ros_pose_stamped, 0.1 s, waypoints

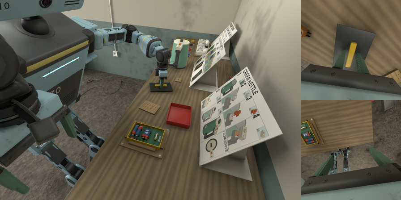R 381 -281 286, 1 1 -100, 0 -100 -1, 110. L 441 447 28, 1 0 -100, 40 -92 1, 32. Base. Camera 611 -370 560, -22 75 -63, 95 31 4
right_pose: {position: {x: 0.3813, y: -0.2811, z: 0.2856}, orientation: {x: -1.000, y: 0.000, z: -0.004, w: 0.003}}
right_gripper: {position: 0.1100}
left_pose: {position: {x: 0.4408, y: 0.4465, z: 0.0282}, orientation: {x: 0.979, y: 0.202, z: 0.005, w: 0.003}}
left_gripper: {position: 0.0316}
base: {forward: 0.0000, left: 0.0000, turn_left: 0.000}

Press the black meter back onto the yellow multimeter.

right_pose: {position: {x: 0.3807, y: -0.2809, z: 0.2861}, orientation: {x: -1.000, y: 0.000, z: 0.000, w: 0.000}}
left_pose: {position: {x: 0.4407, y: 0.4465, z: 0.0278}, orientation: {x: 0.980, y: 0.200, z: 0.006, w: 0.004}}
left_gripper: {position: 0.0000}
base: {forward: 0.0001, left: -0.0004, turn_left: 0.000}
